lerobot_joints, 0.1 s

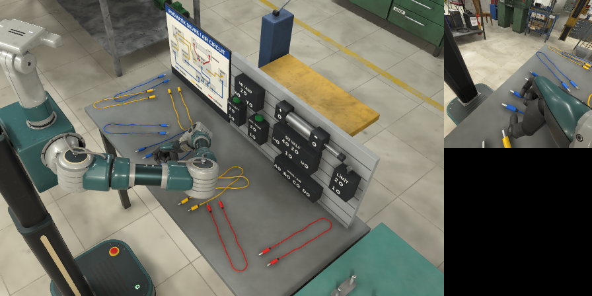R joints 77 35 -106 91 -53 65 122, 386 -30 33, -42 -12 -90, -26 96 0, 29, tips 17 15 109, 16 75 108, 6 44 75, -10 41 66, -21 39 60. Torso joints 678. Base. Camera -64 -973 1277, 41 53 -74, 79 -61 0
{"j1.pos": 77.3, "j2.pos": 35.3, "j3.pos": -105.7, "j4.pos": 91.1, "j5.pos": -53.4, "j6.pos": 64.6, "j7.pos": 122.5, "grip.pos": 30, "thumb_x.pos": 16.5, "thumb_y.pos": 15.2, "thumb_z.pos": 109.0, "index_x.pos": 16.4, "index_y.pos": 75.1, "index_z.pos": 108.2, "middle_x.pos": 5.9, "middle_y.pos": 43.8, "middle_z.pos": 74.6, "ring_x.pos": -9.7, "ring_y.pos": 40.5, "ring_z.pos": 66.5, "little_x.pos": -21.1, "little_y.pos": 39.2, "little_z.pos": 60.0, "t1.pos": 677.6, "forward.pos": 0.0, "left.pos": 0.0, "turn_left.pos": 0.0}

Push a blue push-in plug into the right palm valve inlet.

{"j1.pos": 76.1, "j2.pos": 34.8, "j3.pos": -106.0, "j4.pos": 89.9, "j5.pos": -54.0, "j6.pos": 63.9, "j7.pos": 121.4, "grip.pos": 17, "thumb_x.pos": 17.5, "thumb_y.pos": 25.2, "thumb_z.pos": 106.0, "index_x.pos": 17.4, "index_y.pos": 69.1, "index_z.pos": 107.2, "middle_x.pos": 5.8, "middle_y.pos": 42.9, "middle_z.pos": 75.1, "ring_x.pos": -9.7, "ring_y.pos": 40.6, "ring_z.pos": 66.5, "little_x.pos": -20.6, "little_y.pos": 39.1, "little_z.pos": 60.1, "t1.pos": 677.6, "forward.pos": 0.0, "left.pos": 0.0, "turn_left.pos": 0.0}
